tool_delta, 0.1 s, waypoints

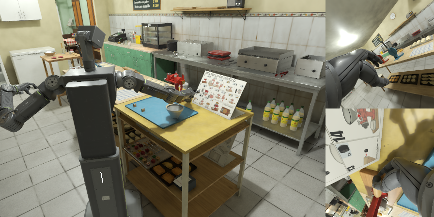R 209 703 1763, 1 0 100, -1 100 1, 8, tips 14 24 104, 13 52 106, 6 38 53, -8 36 47, -18 35 43. L -939 510 1454, 26 75 61, -10 64 -76, 45, tips 12 -10 105, 20 -68 105, 5 -68 105, -9 -34 56, -18 -32 50. Base. Camera 765, -1 42 91, 100 3 0

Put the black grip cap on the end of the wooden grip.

R498500502501499500492t500507498i501491497m500500500r500500500l500500501 L500501499500500499501t500500500i500500500r500500499l500500500 B500500500
